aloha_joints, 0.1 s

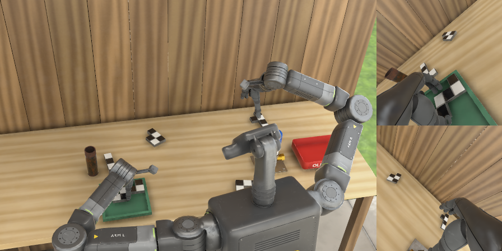R joints 128 46 -78 107 86 -97 60, 487 -180 288, 0 0 -100, 100 0 0, 96, tips 15 -12 123, 21 106 124, 4 106 125, -13 107 122, -28 104 102. L joints 92 77 -82 125 64 -64 45, 471 297 40, 0 0 -100, -99 15 0, 57, tips 15 -11 124, 24 -83 126, 6 -82 125, -10 -40 66, -21 -39 60. Torso joints 180. Base. Camera -776 575 1420, 71 -29 -65, -36 -93 2
[1.608, 1.342, -1.426, 2.177, 1.122, -1.110, 0.778, 0.60, 0.015, -0.011, 0.124, 0.024, -0.083, 0.126, 0.006, -0.082, 0.125, -0.010, -0.040, 0.066, -0.021, -0.039, 0.060, 2.234, 0.801, -1.363, 1.860, 1.500, -1.696, 1.045, 1.00, 0.015, -0.012, 0.123, 0.021, 0.106, 0.124, 0.004, 0.106, 0.125, -0.013, 0.107, 0.122, -0.028, 0.104, 0.102, 0.180, 0.000, 0.000, 0.000]

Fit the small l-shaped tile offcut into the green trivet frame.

[1.657, 1.269, -1.381, 2.227, 1.151, -1.222, 0.849, 0.49, 0.015, -0.020, 0.124, 0.024, -0.079, 0.126, 0.006, -0.078, 0.125, -0.010, -0.040, 0.064, -0.021, -0.040, 0.058, 2.233, 0.802, -1.363, 1.859, 1.500, -1.696, 1.044, 1.00, 0.015, -0.012, 0.123, 0.021, 0.106, 0.124, 0.004, 0.106, 0.125, -0.013, 0.107, 0.122, -0.028, 0.104, 0.102, 0.180, 0.000, 0.000, 0.000]
